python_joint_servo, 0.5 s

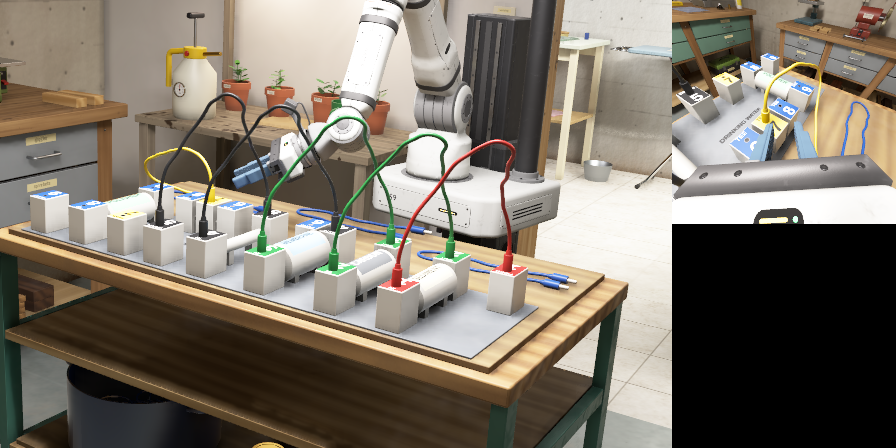R joints -13 33 119 -98 54 -43, 628 -52 984, 55 -70 -47, -72 -68 17, 28. Torso joints 512. Base. Camera 1876 1263 1424, -73 -63 -28, -66 75 6
arm.servo_j([-0.226, 0.577, 2.073, -1.710, 0.941, -0.749])
arm.gripper.move(0.028)
torso.move(0.512)
base.move(0.000, 0.000, 0.000)

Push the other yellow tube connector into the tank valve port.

arm.servo_j([-0.173, 0.527, 1.940, -1.132, 0.898, -1.266])
